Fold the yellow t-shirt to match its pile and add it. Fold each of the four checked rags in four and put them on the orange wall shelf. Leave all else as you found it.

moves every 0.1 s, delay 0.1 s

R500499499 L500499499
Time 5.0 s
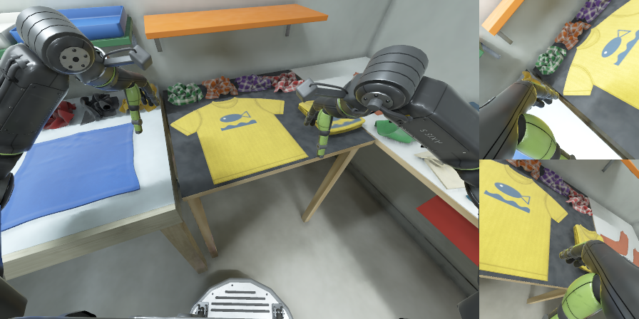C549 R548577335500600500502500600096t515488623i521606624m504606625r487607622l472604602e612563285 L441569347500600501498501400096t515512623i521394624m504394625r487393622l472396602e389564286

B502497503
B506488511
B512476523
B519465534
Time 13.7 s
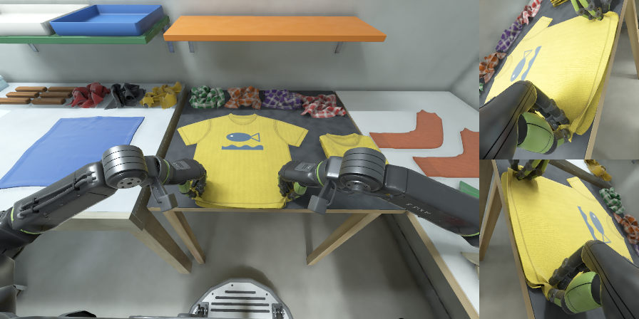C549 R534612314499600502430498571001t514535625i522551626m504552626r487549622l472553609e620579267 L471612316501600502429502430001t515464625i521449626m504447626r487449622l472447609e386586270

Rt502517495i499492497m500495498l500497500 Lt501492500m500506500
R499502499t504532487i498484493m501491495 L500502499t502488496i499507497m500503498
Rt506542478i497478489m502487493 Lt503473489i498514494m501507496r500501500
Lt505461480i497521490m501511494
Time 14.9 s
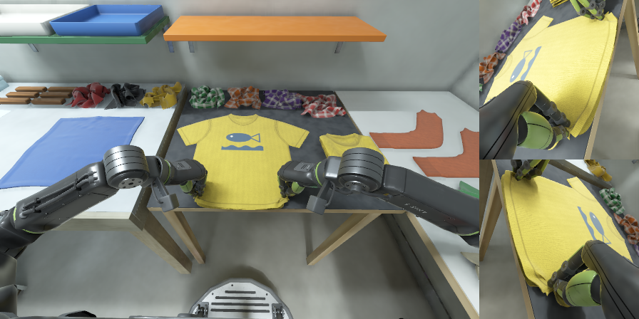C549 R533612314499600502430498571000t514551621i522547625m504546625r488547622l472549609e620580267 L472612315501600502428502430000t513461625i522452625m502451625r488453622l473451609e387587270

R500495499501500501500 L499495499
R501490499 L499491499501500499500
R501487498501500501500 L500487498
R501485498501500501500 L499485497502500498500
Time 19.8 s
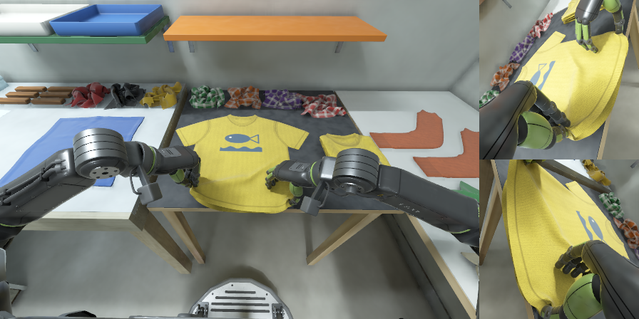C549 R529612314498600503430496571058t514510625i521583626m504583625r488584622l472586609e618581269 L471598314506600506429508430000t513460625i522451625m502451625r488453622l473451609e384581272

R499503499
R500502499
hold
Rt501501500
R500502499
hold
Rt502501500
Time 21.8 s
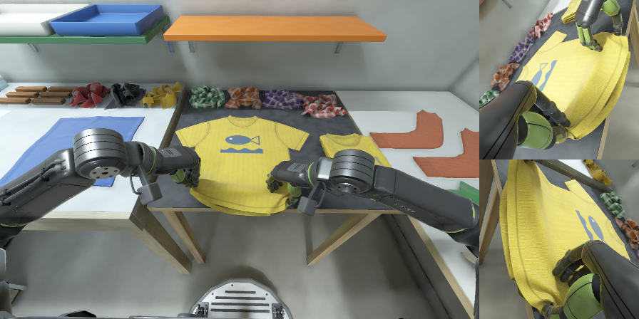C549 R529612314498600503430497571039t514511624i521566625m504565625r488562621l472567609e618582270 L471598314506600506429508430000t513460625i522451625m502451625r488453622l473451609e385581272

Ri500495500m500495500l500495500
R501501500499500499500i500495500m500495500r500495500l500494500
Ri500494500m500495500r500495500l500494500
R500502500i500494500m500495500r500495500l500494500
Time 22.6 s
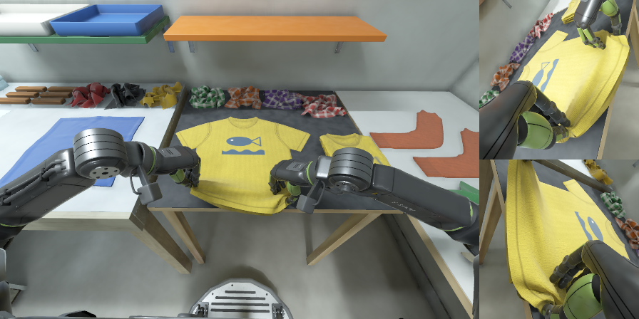C549 R529612315498600502430497571026t515512624i522554626m504553626r488549622l472553610e617582271 L471598314506600506429508430000t513460625i522451625m502451625r488453622l473451609e385581272

Ri499492498m500494499l500495500
R501502500m500494499
Rt501515499i499496499m500499499
R501501499t502530495i499490496m500496498
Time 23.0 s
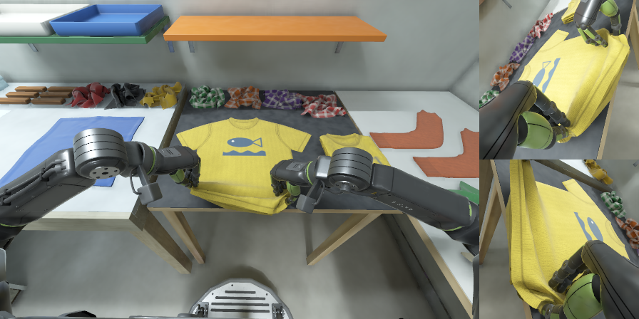C549 R529612315499600502430498571013t515519624i521547625m504548624r488547622l472549610e617582271 L471598314506600506429508430000t513460625i522451625m502451625r488453622l473451609e385581272

Rt504541488i498483492m501493496
Rt504536486i498481490m501490495
Rt504534486
Rm500490496
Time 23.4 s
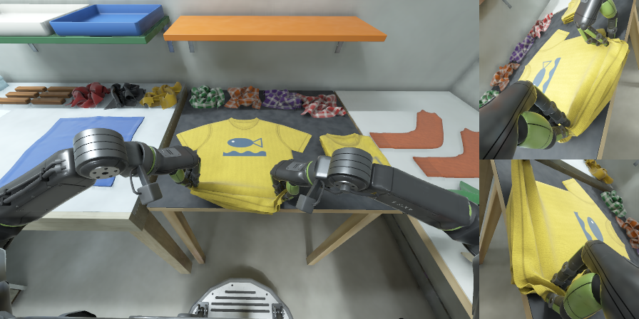C549 R529613315499600502430498571003t515528623i521546624m504546624r488547622l472549610e617582271 L471598314506600506429508430000t513460625i522451625m502451625r488453622l473451609e385581272

Rt504535486
Rt504536485
hold
hold
R501497499 L500499499
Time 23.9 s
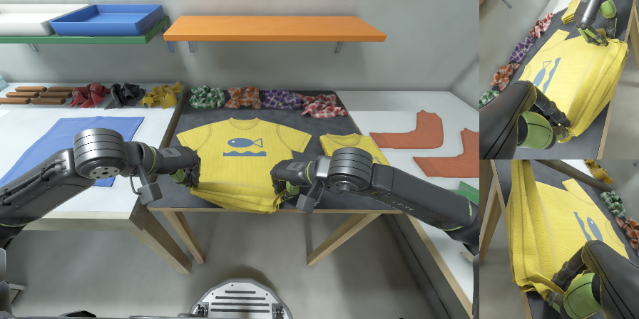C549 R529612315499600502430498571002t516529624i521546624m505546625r488547622l472549610e617582271 L471598314506600506429508430000t513460625i522451625m502451625r488453622l473451609e384581272

R502492498500500501500 L500498499
R503486498502500502500m500490494 L500495499501500499500
R503481498503500502500 L501493499
R503477497502500502500 L501491498
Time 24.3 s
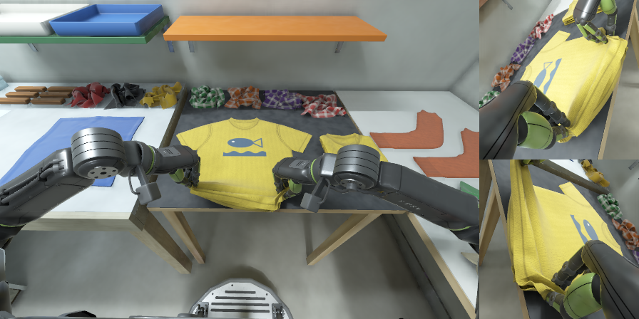C549 R530607315497600504430495571002t516529624i521547624m504546625r488547622l472549610e619579270 L471596314507600507429509430000t513460625i522451625m502451625r488453622l473451609e384581272

R503476497502500503500 L501489498
R503475498502500503500 L501488498501500499500
R503474497503500502500 L501487498
R502473497503500502500 L500485498501500499500
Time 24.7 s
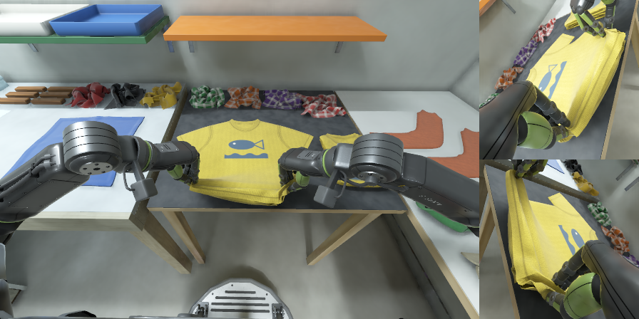C549 R531595314493599508430489571002t516529624i521547625m504546625r488547622l472549610e621575270 L472591313508599508429511431000t513460625i522451625m502451625r488453622l473451609e385579274

R502472497503500503500 L501482498502500498500
R503470497503500503500 L501478499503500497500
R503469497503500503500 L501475498503500497500
R502468497502500503500 L501472498503500497500
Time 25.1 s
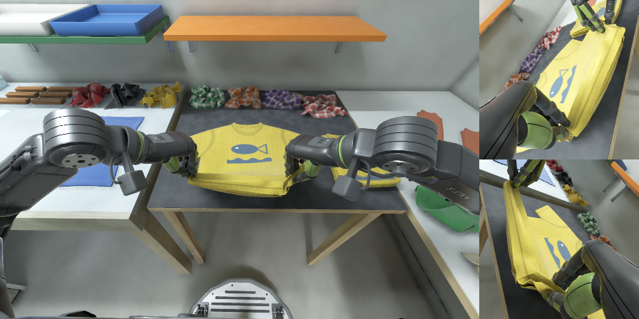C549 R532583313488598513431483570002t516529623i521547625m504546625r488547622l472549610e622570270 L472581313512599512429517431000t513460625i522451625m502451625r488453622l473451609e385576276

R502467497502500503500 L502470498503500497500
R502466497503500503500 L502469498503500497500
R501466496503500502500 L501469497503500497500
R501467496503500503500 L500469497503500497500
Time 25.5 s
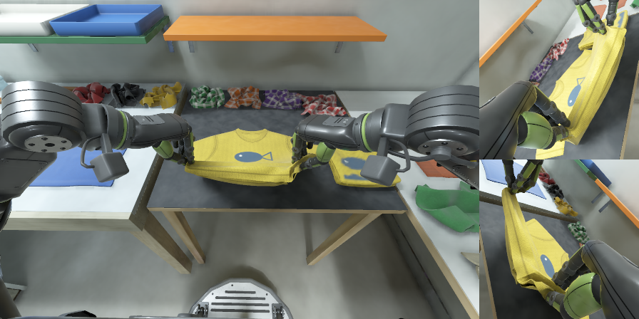C549 R532570312485598516432478570002t516530623i521547625m504547625r488547622l472549610e623564272 L473570313516598516430522432000t513460625i522451625m502451625r488453622l473451609e386571280

R501467496503500503500 L499469497503500497500
R500466495503500503500 L499468496503500496500
R500466494504500504500 L500467495504500496500
R500466494504500504500 L500467495504500496500
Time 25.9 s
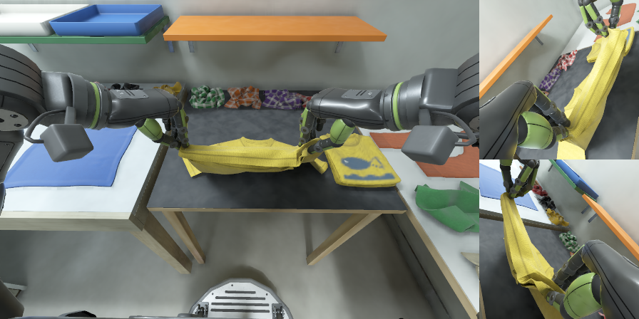C549 R532556311480596521433471569002t516530623i521547625m504547625r488547622l472549610e622559274 L473557311521596521432529433000t513460625i522451625m502451625r488453622l473451609e387565283

R501466494504500504500 L499466494503500496500
R500466494504500504500 L499465494503500496500
R500466493504500504500 L499465493504500496500
R501466493504499504500 L499465493504500496500
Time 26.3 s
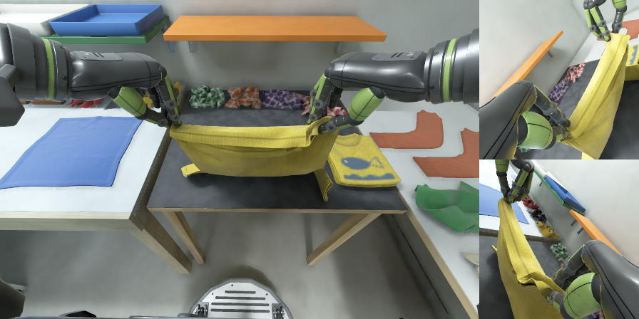C549 R532540308474593527435462566002t516530623i521548625m504547626r488547622l472549610e621553276 L473540309527593526434538435000t513460625i522451625m502451625r488453622l473451609e388558286

R501466492504499504500 L500465492504500496500
R500467492504500503500 L500466492504500496500
R500468492504500503500 L500468492504500497500
R500468492503500504500 L499468492503500497500
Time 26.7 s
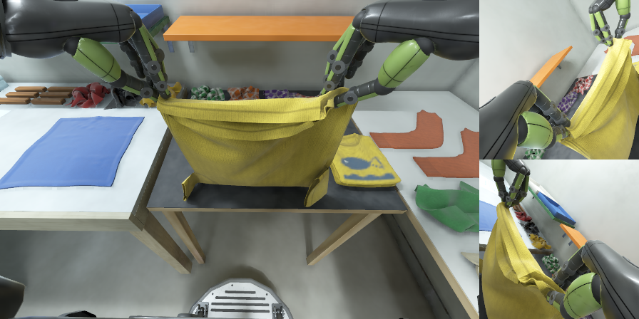C549 R532526305469589532437455564002t516530623i521548625m504547626r488547622l472549610e619546278 L473526306532590531436545437000t513460625i522452625m502451625r488453622l473451609e390549289

R500468492503500504500 L499468492503500497500
R501469491503500503500 L499469491503500497500
R500469491503500503500 L499469491503500496500
R500469490503500503500 L499469491503500496500
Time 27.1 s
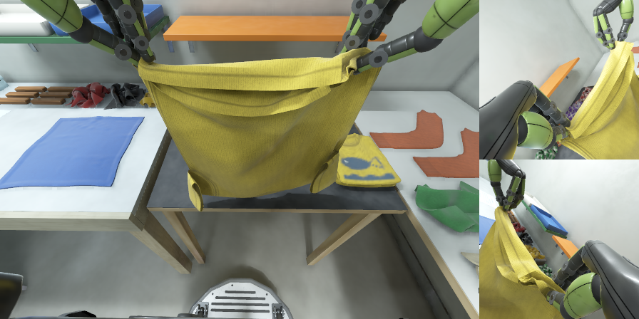C549 R532514303465587535439450562002t516531623i521548625m504547626r488547622l472549610e617539280 L473514304536587535438550439000t513460625i522452625m502451625r488453622l473451609e393541290

R500471490503500503500 L500471491504500497500
R500476492503500502500 L500476492503500498500
R501483494502500502500 L500483494502500498500
R500491496 L500491496
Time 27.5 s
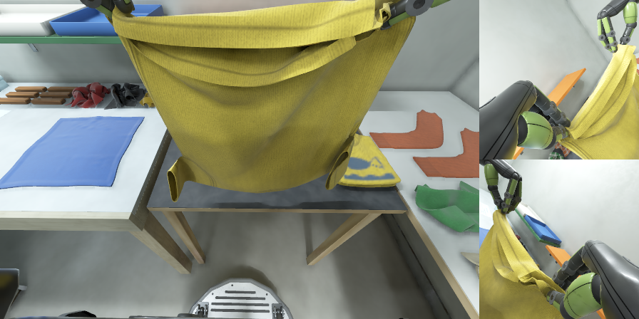C549 R532504300462584539441446560002t516531623i521548625m504547626r488547622l472549610e615533281 L473504301539584538440554441000t513460625i522452625m502451625r488453622l473451609e395534291

hold
R500499500501500500500
R500499500
hold
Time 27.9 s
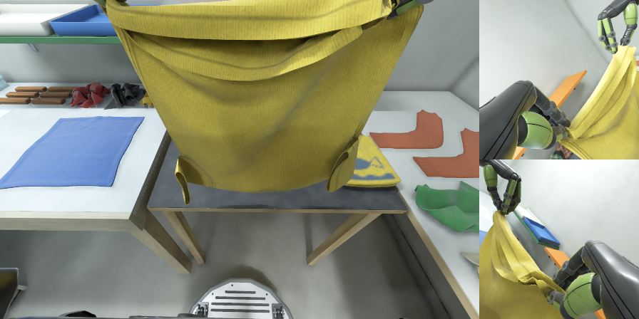C549 R532503300462584539441445560002t516531623i521548625m504547626r488547622l472549610e615533281 L473503300539584538440555441000t513460625i522452625m502451625r488453622l473451609e395534291

hold
hold
hold
hold
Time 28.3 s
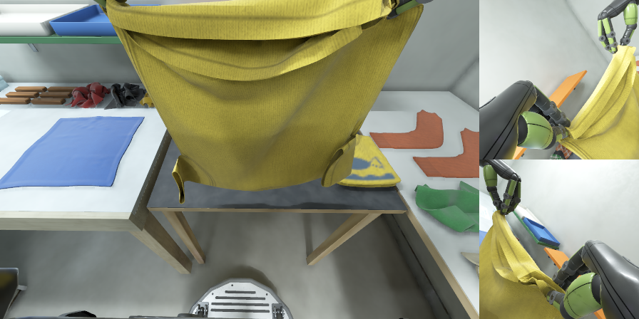C549 R532503300462584539441445560002t516531623i521548625m504547626r488547622l472549610e615533281 L473503300539584538440555441000t513460625i522452625m502451625r488453622l473451609e395534291

hold
hold
hold
hold
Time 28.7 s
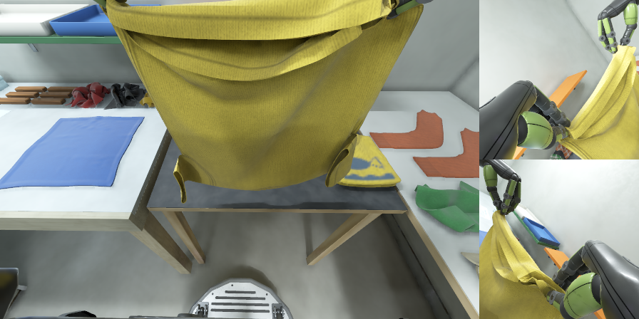C549 R532503300462584539441445560002t516531623i521548625m504547626r488547622l472549610e615533281 L473503300539584538440555441000t513460625i522452625m502451625r488453622l473451609e395534291

hold
hold
hold
hold
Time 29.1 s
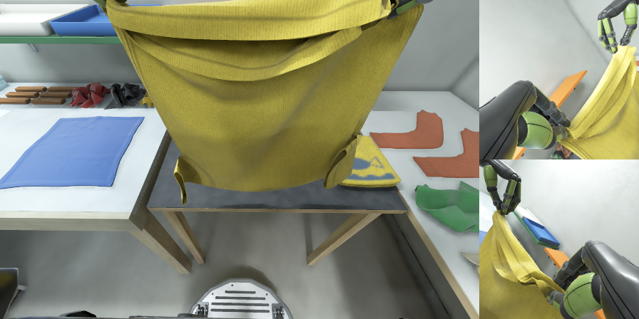C549 R532503300462584539441445560002t516531623i521548625m504547626r488547622l472549610e615533281 L473503300539584538440555441000t513460625i522452625m502451625r488453622l473451609e395534291

hold
hold
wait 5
R500500494 L500500495500501501500
R500502489499499499500 L500502490499501501500
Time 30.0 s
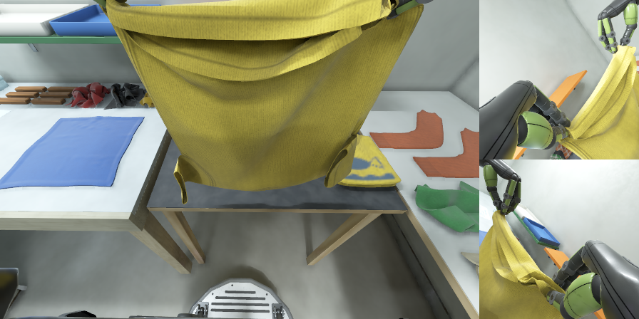C549 R532503300462584539441445560002t516531623i521548625m504547626r488547622l472549610e615533281 L473503300539584538440554441000t513460625i522452625m502451625r488453622l473451609e395533291

R500504484498498498500 L500504484499502501500
R499506482498497498500 L499506481498503502500
R499508482498497498500 L499508481498503502500
R500509483498497498500 L500509483498503502500
